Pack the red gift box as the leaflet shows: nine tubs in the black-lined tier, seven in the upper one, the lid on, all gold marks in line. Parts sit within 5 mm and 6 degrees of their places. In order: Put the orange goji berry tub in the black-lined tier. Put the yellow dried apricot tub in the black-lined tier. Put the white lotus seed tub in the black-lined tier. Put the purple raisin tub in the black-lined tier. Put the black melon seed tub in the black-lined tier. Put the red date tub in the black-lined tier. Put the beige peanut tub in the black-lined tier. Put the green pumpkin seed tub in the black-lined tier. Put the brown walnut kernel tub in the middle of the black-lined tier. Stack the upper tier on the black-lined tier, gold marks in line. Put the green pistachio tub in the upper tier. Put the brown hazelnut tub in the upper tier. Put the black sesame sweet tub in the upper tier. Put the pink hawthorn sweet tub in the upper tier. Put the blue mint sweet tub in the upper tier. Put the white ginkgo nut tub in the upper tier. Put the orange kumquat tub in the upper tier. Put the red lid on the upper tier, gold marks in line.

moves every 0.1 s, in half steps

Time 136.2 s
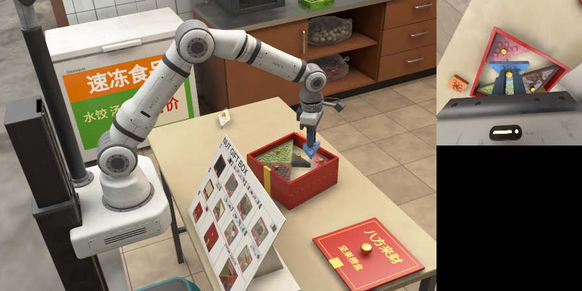C533 R555705551501600500452501412012e473603537

R437506410499564502500
R450512428499548502500
R465514451500530500500
R481510476500514500500
hold
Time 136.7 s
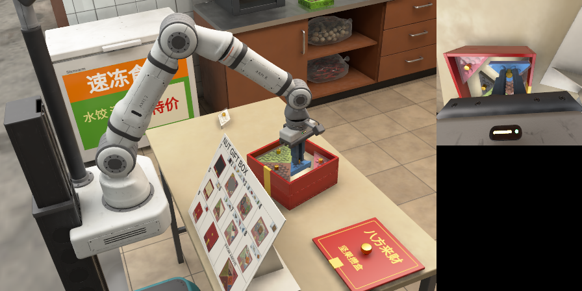C533 R543708535501600500422501437012e466597529

hold
hold
R501510498499500502500
R503522500
R503528500
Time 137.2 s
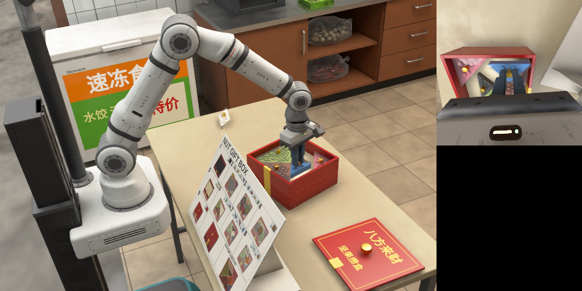C533 R543710534500600499422500437012e468598529

R501528498
R498530499
R500532500
R500532500
R498528499
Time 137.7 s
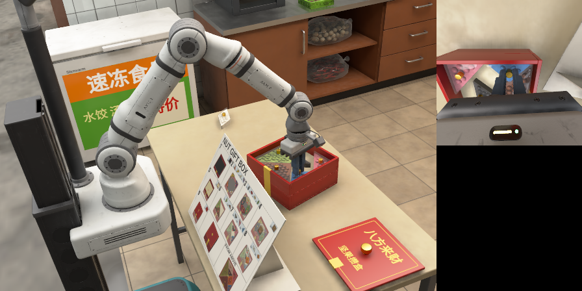C533 R543719534500600499422500437012e472601530

R497522495
R496514492
R497508495
R497506497
hold
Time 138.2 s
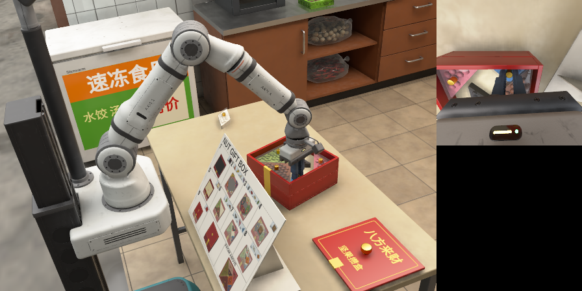C533 R543723533500600500422500437012e473602529

hold
hold
R500502500500500500510
R500502500500500500507
hold
hold
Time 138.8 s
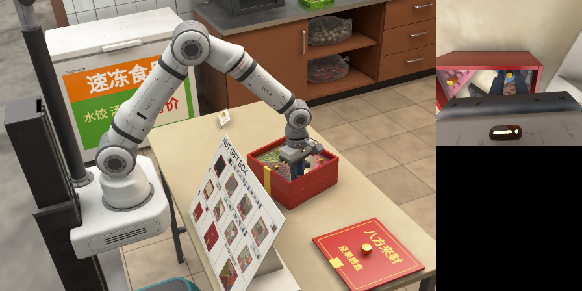C533 R543723533500600499422500437019e473602529

R499482502
R496450505
R486436530500496500500
R470446568500488500500
R459466601499480502500
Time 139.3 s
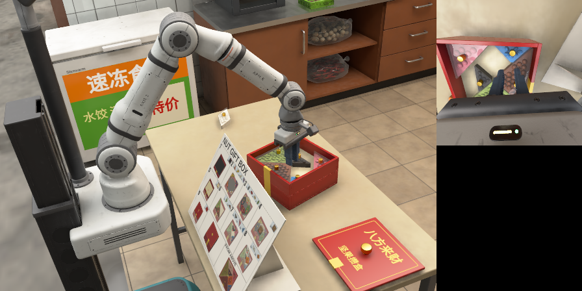C533 R538711543500600499426500432019e466597532

R453484614499476502500
R452494613500472500508
R452498613502470501500
R452498616502470501500
R451500614502468501500
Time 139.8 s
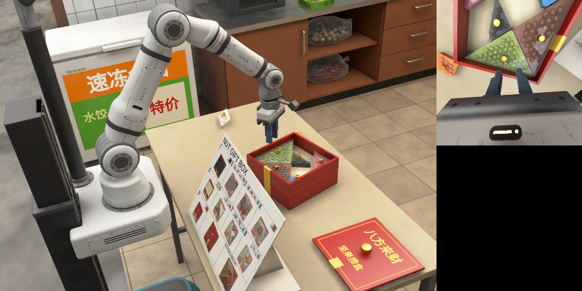C533 R527710571500600499444499417027e458594545

R451500614503466500500
R451500614503464500500
R452500616500464500500
R452500616500464500500
R452500616502464501500
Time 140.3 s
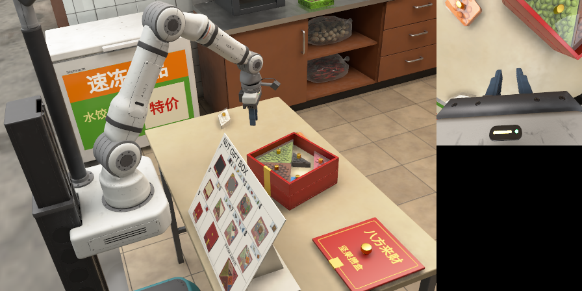C533 R514710603501600499475499403027e453596559

R451500614502464501500
R451502614502464501500
R451502614502464501500
R452504613502466501500
R453506614502468501500
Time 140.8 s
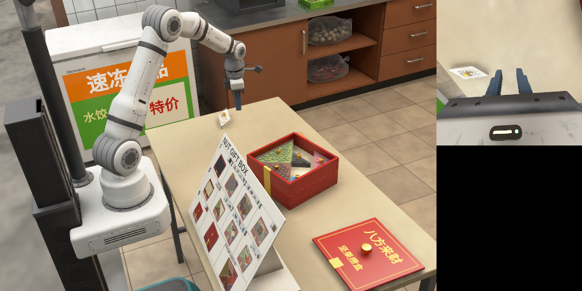C533 R499710637500600499511499401027e450602574

R452510613502470501500
R452514613502472501500
R452522610503474500500
R455532605501476498500
R465540585500480500500
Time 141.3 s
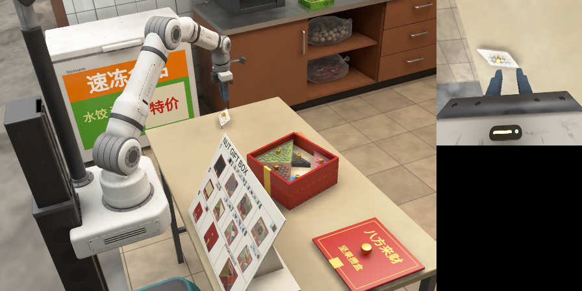C533 R487717667500600499536499407027e447615592

R476548555502486501500
R489538527502492501500
R497516510
R500504500
hold
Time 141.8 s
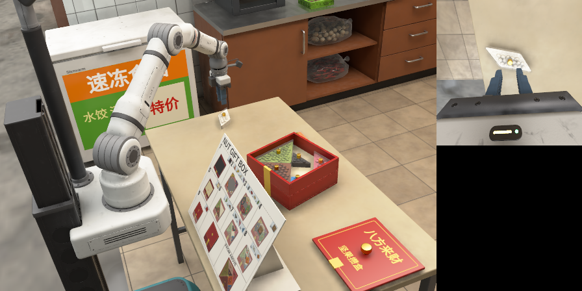C533 R485723672499600500540500408027e446623599

R501498498
hold
R500504500
R501528498501500498500
R503552497501502498500
R501560498
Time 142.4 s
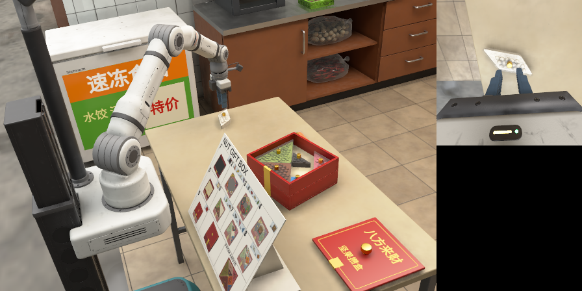C533 R485727672500600500540500408027e447625600

R500554500
R500538500
R500526500
R500512500
hold
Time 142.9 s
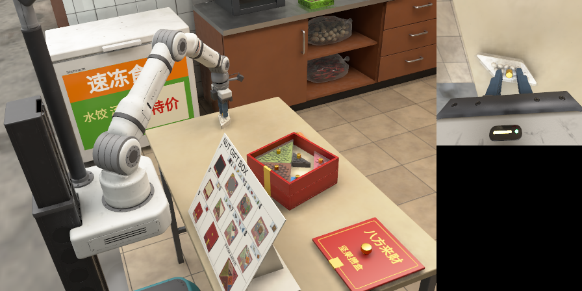C533 R485738672500600500539500408027e449629602

hold
R500500500500500500473
hold
hold
hold
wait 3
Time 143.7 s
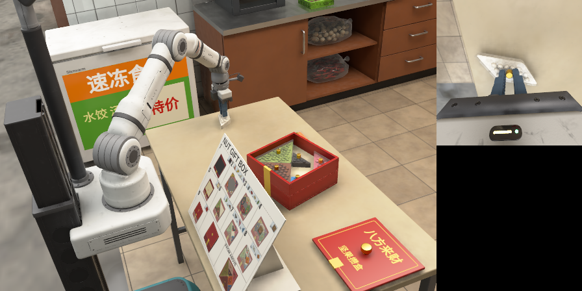C533 R485738672500600500539500408014e449630602

R498498499
hold
hold
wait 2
R501466498
R505430494
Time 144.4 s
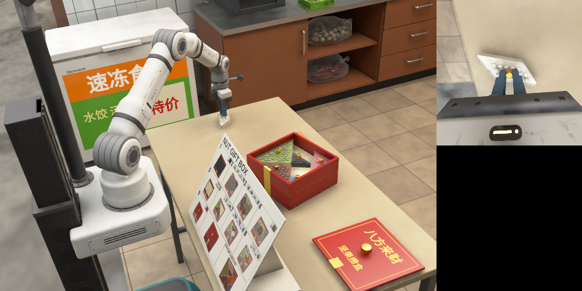C533 R485736672500600500539500408012e448628602

R516404477500496500500
R530398457500494500500
R545408436500492500500
R557426417500490500500
R563448407500488500500
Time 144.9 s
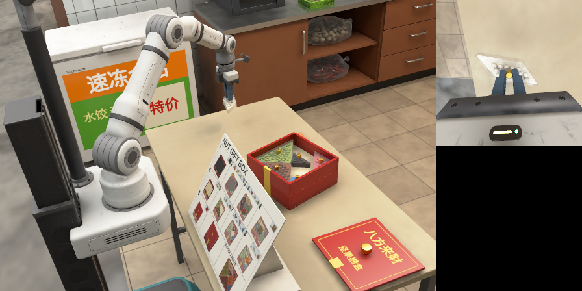C533 R494712658500600501545501411012e449612588

R568462401497486500500
R572472399497484500500
R572482399498484499500
R572490396498486499500
R572494396500486500500
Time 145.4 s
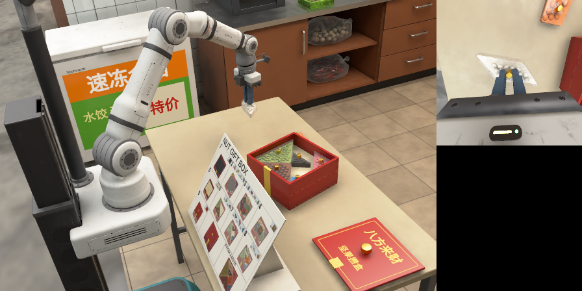C533 R513705631500600500557500418012e455604572

R573496397500484500500
R572498396498484499500
R572498396498484499500
R572498396498486499500
R573500397498486499500
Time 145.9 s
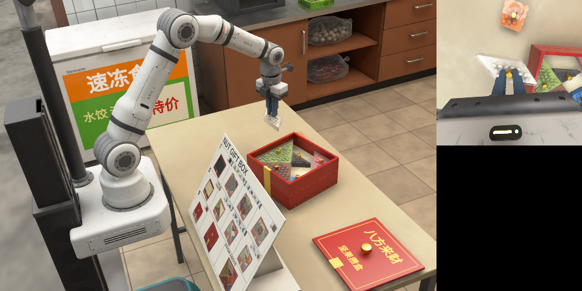C533 R531705605500600501567501426012e463602559

R573500397500488500500
R571502398500490500500
R566508404498490499500
R552512424498492499500
R537514448
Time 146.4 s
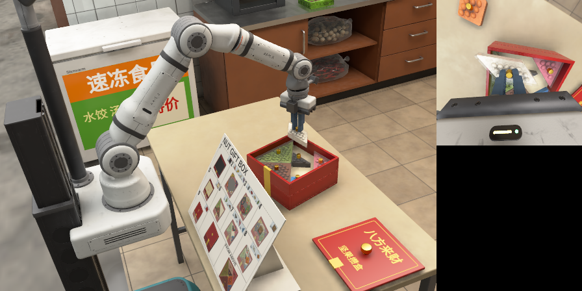C533 R551706577500600501575501434012e473606548

R519510474500498497500
hold
R497498500500500500500
hold
hold
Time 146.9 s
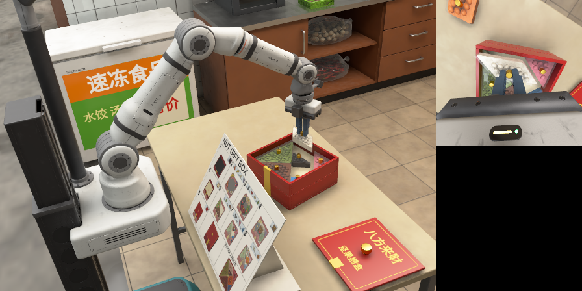C533 R553708573500600501576500435012e474607547

R501508498
R503518497
R503528497
R503534500
R500536500
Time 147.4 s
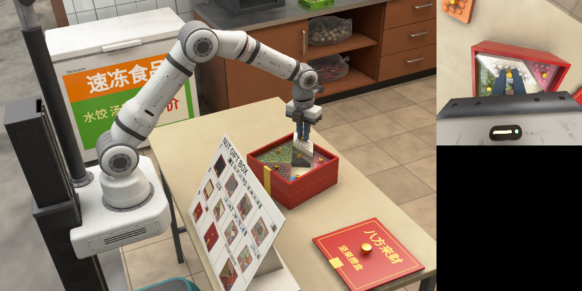C533 R554714573500600501576500435012e477609548

R500534500
R500530500
R500526500498502499500
R498520499
R500516500500500500500
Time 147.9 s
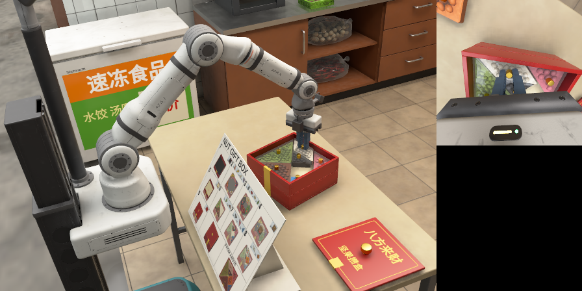C533 R554722573500600500575500434012e479612549

R500510500
R500506500
hold
hold
R500504500500500500510
R498504499500500500507
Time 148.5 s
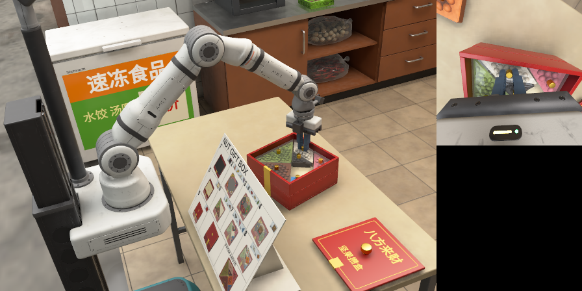C533 R554723573500600500575500434012e480613549

hold
hold
hold
R499498502
R499484502
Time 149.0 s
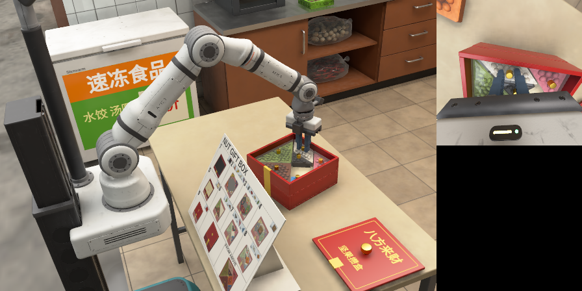C533 R554723573500600500575500434019e480613549

R500458503
R501442524500502500500
R501444562500508500500
R503460595500514500500
R503480611499516502500
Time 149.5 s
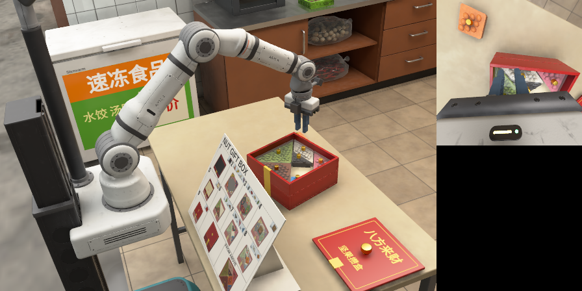C533 R554711588500600500570500429019e477611553

R503496613500518503507
R503506616502520501500
R502520608501518498500
R501540597501516498500
R502550571500512500500
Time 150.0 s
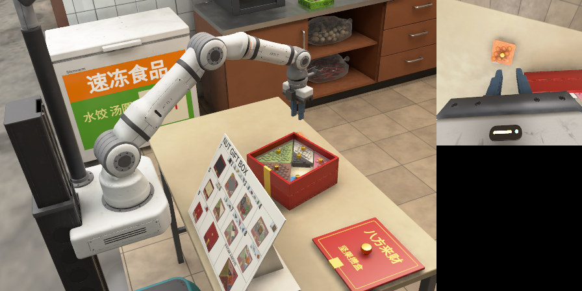C533 R555716616500600500558500418026e480624569

R501552540500508500500
R500538516
R500516503503502500500
R500502500
hold
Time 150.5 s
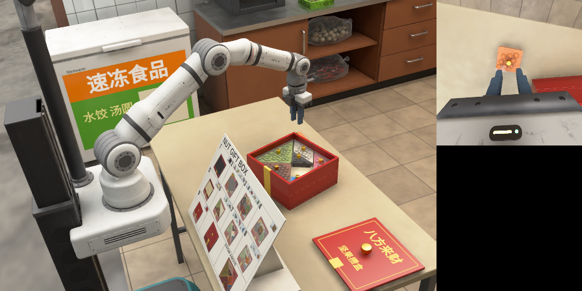C533 R555723620500600500555500417026e482631573

hold
R499528502
R499556502498500499500
R499566502
R498556499
